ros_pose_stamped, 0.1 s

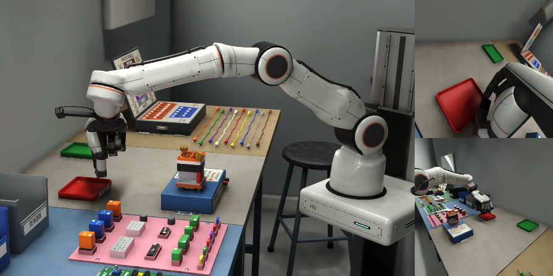R 659 -409 873, -1 1 -100, -48 -88 0, 18, tips 24 39 155, 24 92 156, 9 64 89, -14 61 80, -31 59 73. Base. Camera 1481 871 1434, -66 -69 -29, -73 69 1
pose: {position: {x: 0.6593, y: -0.4086, z: 0.8732}, orientation: {x: -0.969, y: 0.247, z: 0.007, w: 0.002}}
gripper: {position: 0.0177}
thumb: {thumb_x: 0.0237, thumb_y: 0.0392, thumb_z: 0.1548}
index: {index_x: 0.0244, index_y: 0.0922, index_z: 0.1561}
middle: {middle_x: 0.0092, middle_y: 0.0642, middle_z: 0.0887}
ring: {ring_x: -0.0141, ring_y: 0.0605, ring_z: 0.0800}
little: {little_x: -0.0310, little_y: 0.0593, little_z: 0.0725}
base: {forward: 0.0000, left: 0.0000, turn_left: 0.000}

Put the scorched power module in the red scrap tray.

pose: {position: {x: 0.6787, y: -0.4239, z: 0.8693}, orientation: {x: -0.985, y: 0.172, z: -0.002, w: 0.000}}
gripper: {position: 0.0022}
thumb: {thumb_x: 0.0246, thumb_y: 0.0463, thumb_z: 0.1521}
index: {index_x: 0.0254, index_y: 0.0857, index_z: 0.1537}
middle: {middle_x: 0.0092, middle_y: 0.0637, middle_z: 0.0893}
ring: {ring_x: -0.0145, ring_y: 0.0605, ring_z: 0.0799}
little: {little_x: -0.0302, little_y: 0.0588, little_z: 0.0729}
base: {forward: 0.0001, left: 0.0000, turn_left: 0.000}
